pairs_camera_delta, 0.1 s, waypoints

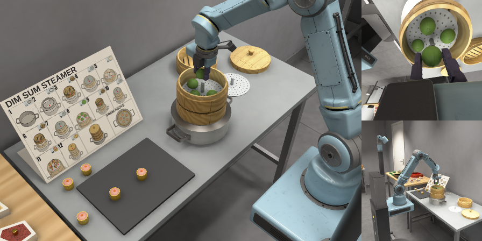R 79 -146 1319, -1 71 70, -65 -54 54, 37. Base. Camera 1085, 1 -71 -70

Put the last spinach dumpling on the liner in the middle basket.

position x=+30 y=-21 z=+36 rotation rx=+0.0 ry=+1.9 rz=+1.5 grip=-1 | base forward=+0 left=+0 turn_left=+0.0
